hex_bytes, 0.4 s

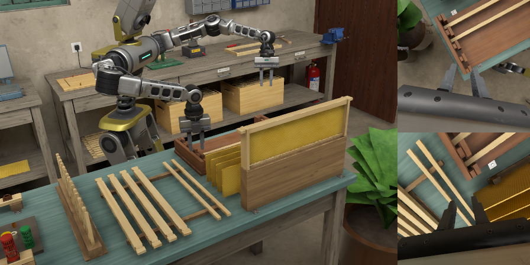R -49 654 1281, 0 100 1, 99 0 15, 32. L 279 561 1701, -5 96 -29, -98 0 20, 30. Base. Camera 801, -3 42 91, 100 6 0

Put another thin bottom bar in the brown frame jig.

5606218177FB7F44A3B5E800800800800800800B96800800800
